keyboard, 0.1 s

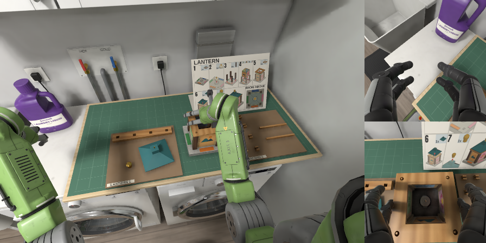R 101 564 518, -10 81 58, 98 0 17, 126, tips 19 -87 139, 18 85 139, -18 76 144, -18 -76 144. L -537 510 333, -46 82 33, 58 0 82, 50, tips 18 33 146, 18 -33 146, -18 -33 147, -18 33 146. Base. Camera 711, 0 75 66, 100 0 0

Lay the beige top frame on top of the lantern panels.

R> middle 0 4 -1 ring 0 -4 -1 L> x1
